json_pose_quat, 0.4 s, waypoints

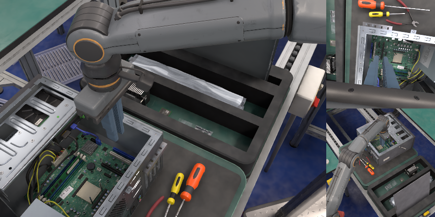R 756 -246 259, 0 0 -100, 71 71 0, 12. Camera 760 188 870, -16 -60 -78, -97 26 0
{"arm": {"position": [0.756, -0.246, 0.259], "rotation": [0.003, -0.382, -0.924, 0.000], "gripper": 0.012}}

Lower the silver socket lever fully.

{"arm": {"position": [0.786, -0.212, 0.179], "rotation": [0.003, -0.382, -0.924, -0.002], "gripper": 0.006}}
